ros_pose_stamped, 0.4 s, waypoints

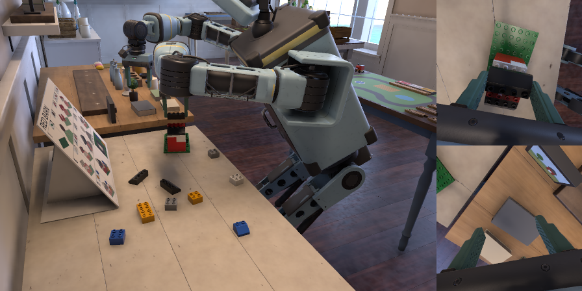R 559 -304 178, 1 0 -100, 95 -32 0, 77. L 416 -100 121, 0 0 -100, -100 -1 0, 62. Base. Camera 427 1065 561, -13 -89 -44, -99 13 3
right_pose: {position: {x: 0.5592, y: -0.3041, z: 0.1785}, orientation: {x: -0.813, y: -0.582, z: -0.004, w: 0.000}}
right_gripper: {position: 0.0774}
left_pose: {position: {x: 0.4162, y: -0.1000, z: 0.1212}, orientation: {x: 0.709, y: -0.705, z: -0.001, w: 0.002}}
left_gripper: {position: 0.0624}
base: {forward: 0.0000, left: 0.0000, turn_left: 0.000}

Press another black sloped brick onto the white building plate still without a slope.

right_pose: {position: {x: 0.5590, y: -0.3042, z: 0.1787}, orientation: {x: -0.813, y: -0.582, z: -0.004, w: 0.000}}
left_pose: {position: {x: 0.4162, y: -0.1002, z: 0.1190}, orientation: {x: 0.709, y: -0.705, z: -0.001, w: 0.002}}
left_gripper: {position: 0.0524}
